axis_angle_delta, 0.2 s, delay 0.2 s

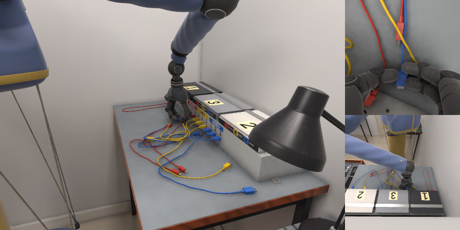R 685 -293 13, 7 1 -100, 0 100 1, 9, tips 0 -19 159, 15 8 160, -15 16 160. Camera -112 -1038 464, 66 66 -36, 70 -71 -1

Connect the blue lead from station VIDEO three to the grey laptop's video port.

position: -1.1 -2.3 7.8; rotation: 0.09 0.05 -0.99 5.1; gripper: 0.0; thumb: 0.0 2.4 -1.7; index: 0.0 -2.0 -1.4; middle: 0.0 -2.1 -1.2
